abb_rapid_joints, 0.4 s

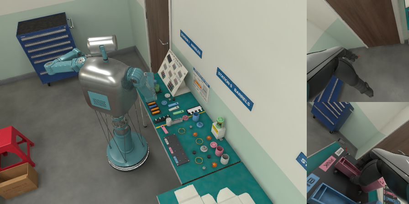R joints 17 12 -28 89 28 -47 -17, 495 -68 46, 19 11 -98, 74 63 22, 20, tips 14 27 124, 21 62 125, 4 63 126. L joints -66 66 64 129 66 -54 21, 335 458 245, 0 0 -100, -100 0 0, 96, tips 15 12 123, 21 -106 124, 4 -106 125. Torso joints 397. Base. Camera -1071 -948 1536, 62 33 -71, 40 -91 -7
T_ROB_R: MoveAbsJ [17.4,12.0,-28.2,89.3,28.1,-47.2,-17.3], vmax, fine, tool0;
T_ROB_R: g_MoveTo 19.9;
T_ROB_R: Set_thumb [14.4,27.5,124.4];
T_ROB_R: Set_index [21.2,61.6,125.3];
T_ROB_R: Set_middle [4.4,63.0,125.6];
T_ROB_L: MoveAbsJ [-66.4,66.2,63.8,128.7,66.4,-53.6,21.1], vmax, fine, tool0;
T_ROB_L: g_MoveTo 96.0;
T_ROB_L: Set_thumb [15.1,12.0,123.1];
T_ROB_L: Set_index [21.2,-105.7,124.2];
T_ROB_L: Set_middle [4.1,-106.2,125.3];
Set_torso [397.1];
Set_base [0.0,0.0,0.0];

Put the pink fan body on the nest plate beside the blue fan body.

T_ROB_R: MoveAbsJ [17.2,11.8,-28.5,87.3,28.3,-45.1,-18.2], vmax, fine, tool0;
T_ROB_R: g_MoveTo 5.3;
T_ROB_R: Set_thumb [17.4,49.5,117.4];
T_ROB_R: Set_index [20.8,49.0,121.2];
T_ROB_R: Set_middle [4.1,54.8,122.6];
